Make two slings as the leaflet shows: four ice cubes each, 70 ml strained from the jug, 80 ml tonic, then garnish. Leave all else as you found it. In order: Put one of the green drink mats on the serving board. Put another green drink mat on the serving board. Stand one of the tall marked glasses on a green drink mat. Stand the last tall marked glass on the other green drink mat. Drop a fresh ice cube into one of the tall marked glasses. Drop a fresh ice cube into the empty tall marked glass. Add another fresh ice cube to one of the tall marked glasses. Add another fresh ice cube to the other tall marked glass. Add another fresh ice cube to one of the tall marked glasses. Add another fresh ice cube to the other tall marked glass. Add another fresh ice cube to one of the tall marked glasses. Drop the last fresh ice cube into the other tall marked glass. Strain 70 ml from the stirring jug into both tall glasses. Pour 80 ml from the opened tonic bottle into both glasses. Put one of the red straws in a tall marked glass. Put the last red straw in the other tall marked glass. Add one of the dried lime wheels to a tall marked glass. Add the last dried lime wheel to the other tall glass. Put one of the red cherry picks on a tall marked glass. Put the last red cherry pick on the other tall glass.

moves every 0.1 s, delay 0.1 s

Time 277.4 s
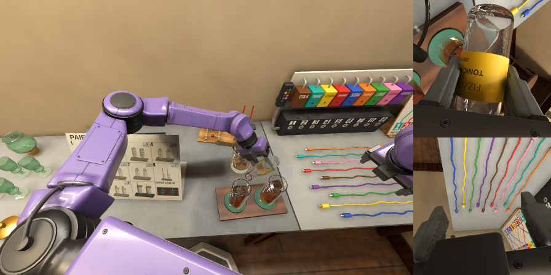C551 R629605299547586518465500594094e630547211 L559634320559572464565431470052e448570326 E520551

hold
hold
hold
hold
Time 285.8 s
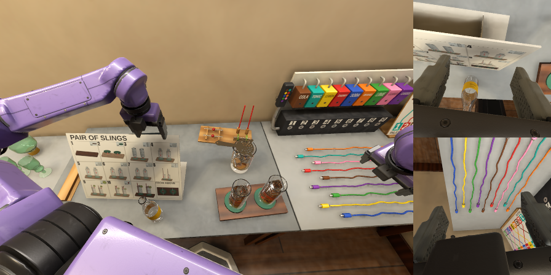C551 R629605299547586518465500594094e630547211 L455601336498599515600502498076e383559289 E520551

L487503560522468504500
L488506549520472504500
L490509538517476504500
L493510524513483503500
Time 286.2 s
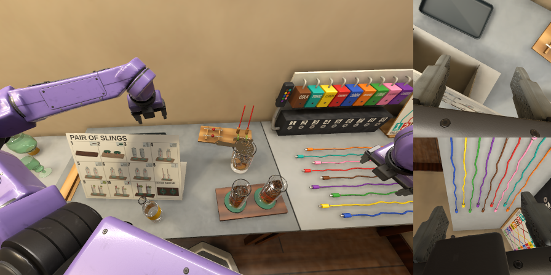C551 R629605299547586518465500594094e630547211 L451602356485592536594502535076e388554293 E520551

L495510514509489503500
L497507506505494502500
hold
hold
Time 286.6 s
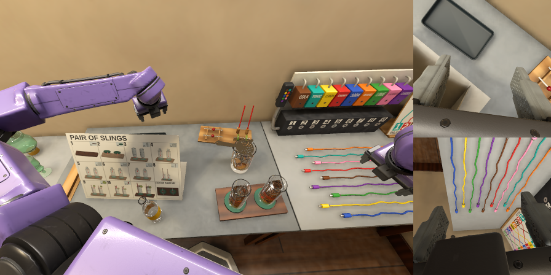C551 R629605299547586518465500594094e630547211 L449605363475587543587500550076e391552296 E520551

hold
B500500499
B504500490
B509500474
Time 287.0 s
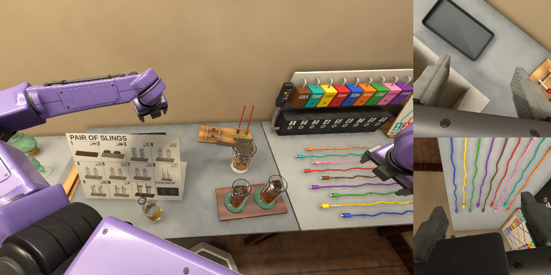C551 R629605299547586518465500594094e630547211 L449606363475586543586500551076e391552296 E520551

R502501500 L502501502 B516499456
L504501503 B520499443
B523499437
R502501500 L503500501 B523499438
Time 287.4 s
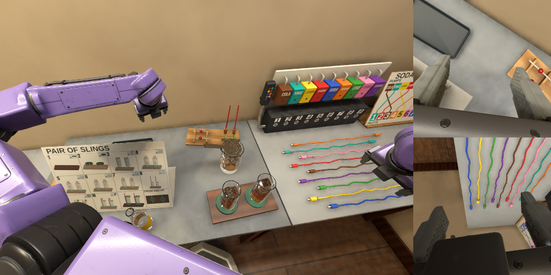C551 R629605299547586518465500594094e631547211 L449606363475586544586499551076e392551297 E520551

B521499443
B517499454
L498499498 B511500471
hold
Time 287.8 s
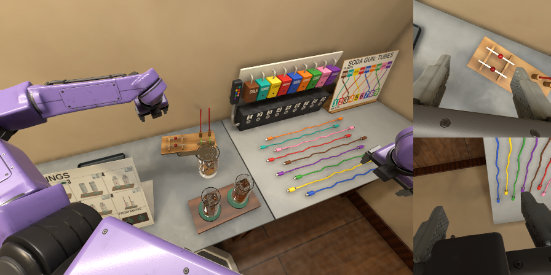C551 R629606299547587518465500594094e630547210 L449606363475586543586500551076e391551296 E520551

R497499500 L497499498
hold
R498499500
hold
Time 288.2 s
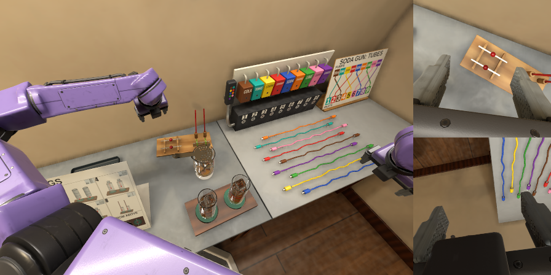C551 R629605299547586518465500594094e630547211 L449606363475586543586500551076e391551297 E520551

hold
hold
L499500500
hold
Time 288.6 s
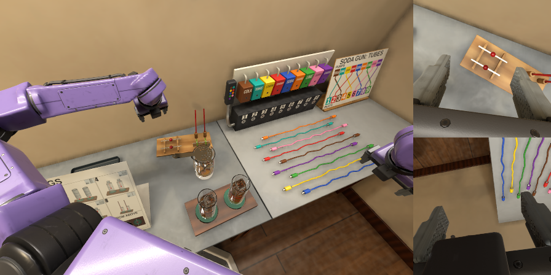C551 R629606299547587518465500594094e630547211 L449606363475586543586500551076e391551296 E520551

hold
hold
L508502503501501500464
L516505506502503501500
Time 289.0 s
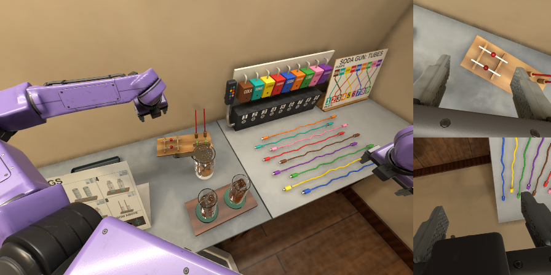C551 R629606299547586518465500594094e630547211 L449606363475586543586500551076e391552296 E520551

L532510513504507502500
L546514520506510503500
L559518525508512503500
L567520528509514503500
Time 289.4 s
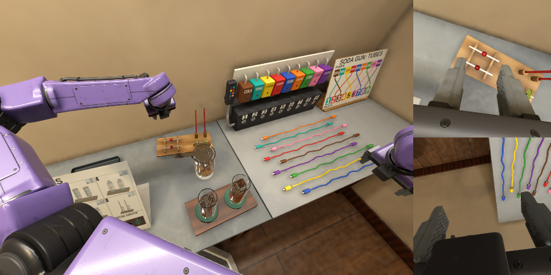C551 R629605299547586518465500594094e631547211 L458608367476584548589500545040e398548303 E520551

L570521528510515502500
L570521528510515502500
L567520527510515502500
L562518525509514502500
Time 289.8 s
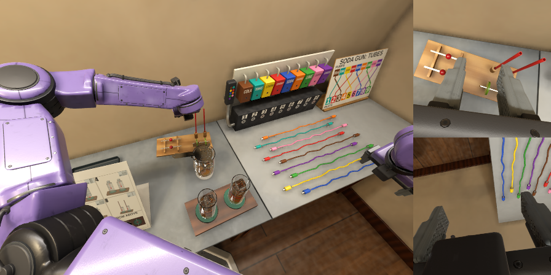C551 R629606299547586518465500594094e630547211 L483616378482577562596500529040e422546317 E520551

L550514519507511501500
L535510513505508501500
L519505507
L508501503
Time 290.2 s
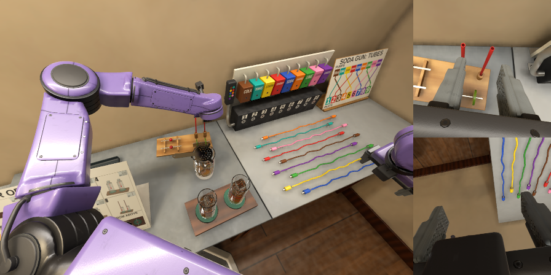C551 R629606299547586518465500594094e630547211 L498621384487572568598500518040e432549321 E520551

hold
hold
hold
hold
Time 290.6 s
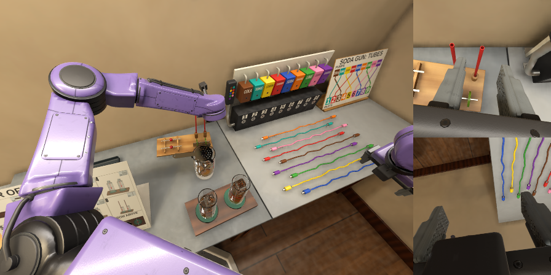C551 R629605299547586518465500594094e630547211 L500621385489571569599500516040e434549321 E520551

L500503503
L499508508
L498515516501500500500
L498521522
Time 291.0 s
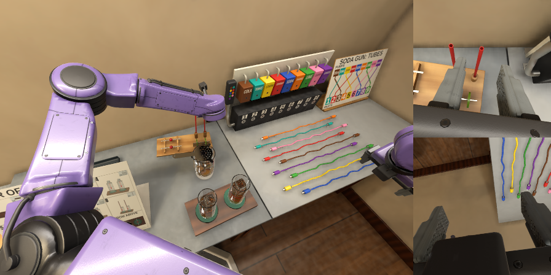C551 R629606299547586518465500594094e630547211 L500622386489571569599500516040e434550322 E520551

L498523524
L498521522
L498515515
L498509509
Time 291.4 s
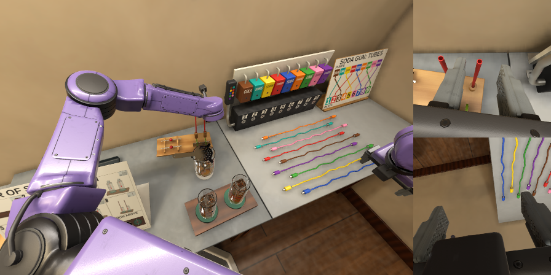C551 R629606299547586518465500594094e630547211 L500629393488570570599500516040e437555323 E520551

L499504504
hold
hold
L500500500500500500460
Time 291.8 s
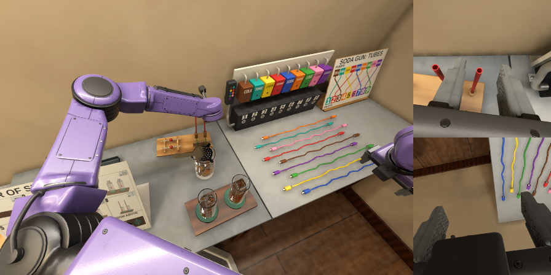C551 R629606299547586518465500594094e630547211 L499632396489570570599500516040e437557324 E520551

hold
hold
hold
hold
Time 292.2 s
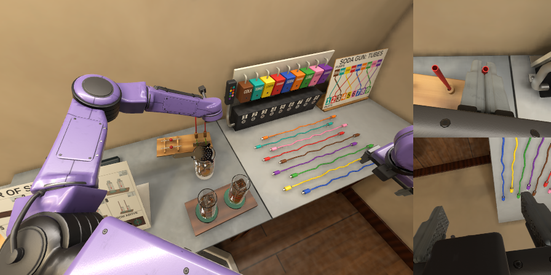C551 R629606299547586518465500594094e630547211 L499632396488570570599500516004e437557324 E520551

hold
L500495500
L500490500
L500479500
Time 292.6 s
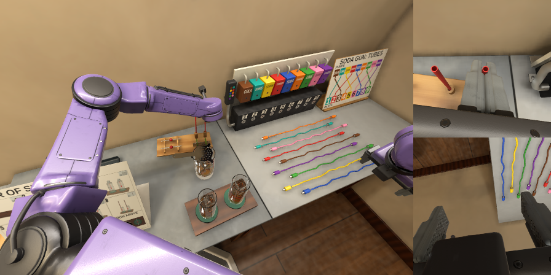C551 R629606299547586518465500594094e630547211 L499632396488570570599500516004e437557324 E520551

L500470499
L502462498500502500500
L504457496500506500500
L511451491500514500500
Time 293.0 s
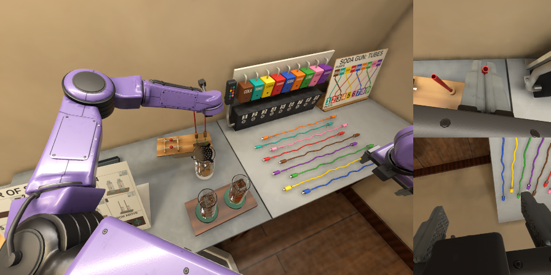C551 R629606299547586518465500594094e630547211 L499623396489570570599500515004e435553322 E520551

L518445486500524500500
L524440481500532500500
L527438477500536499500
L530440472500539499500
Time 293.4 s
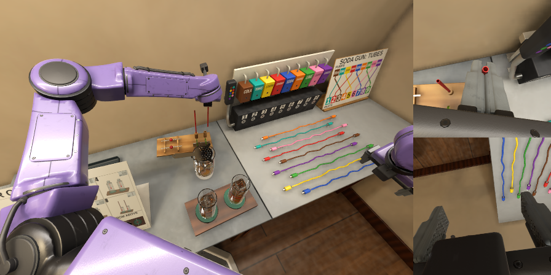C551 R629606299547587518465500594094e630547211 L506602391509570571599500487004e424545317 E520551

L531446467500540499500
L531456459500540500500
L529467451500540500500
L523477441500540500500
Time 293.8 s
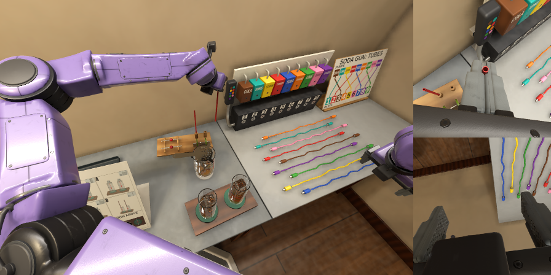C551 R629606299547586518465500594094e630547211 L515586381536570561586500449004e418543314 E520551

L515485433499540499500
L506490427499540499500
L498492424499540500500
L494492423499541500500
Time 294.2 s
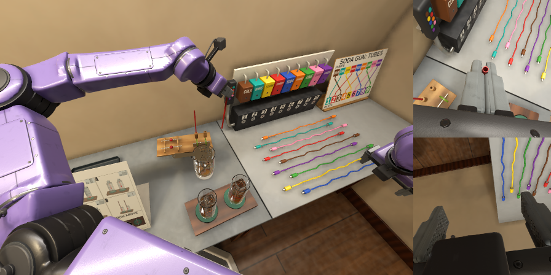C551 R629606299547587518465500594094e630547211 L521580359560570539554500416004e409546310 E520551

L492492423499541500500
L491492422499541500500
L490492422499540500500
L489493422499540500500
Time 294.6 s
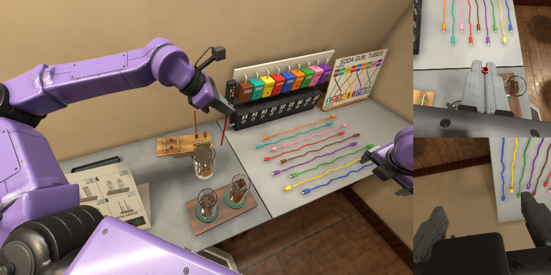C551 R629606299547586518465500594094e630547211 L519577333571570508510501400004e400551306 E520551

L487495423499541500500
L483503427499541501500
L479511432499541501500
L475522439499539501500
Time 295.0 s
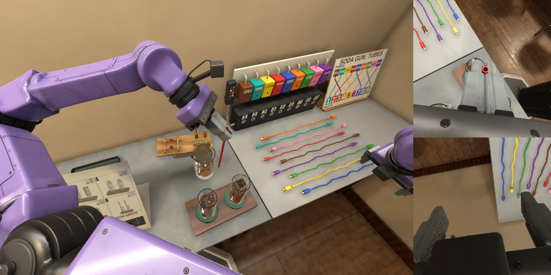C551 R629606299547586518465500594094e630547211 L514575307566570475464502407004e397553304 E520551

L473529446499536500500
L476528459499529500500
L482521472499521501500
L490512485499512501500
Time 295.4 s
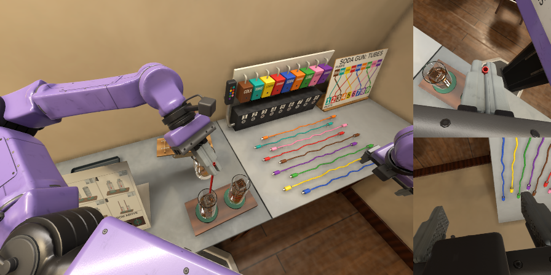C551 R629606299547586518465500594094e630547211 L506583288551571450429502430004e396556304 E520551

L496506493
hold
hold
hold
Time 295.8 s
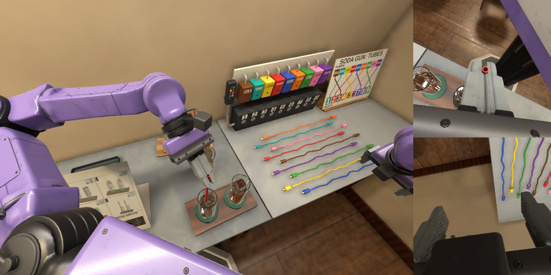C551 R629606299547586518465500594094e630547211 L504586284544571445422501438004e396557305 E520551

hold
L500501500
L500503500499500500500
L500505500499500499500
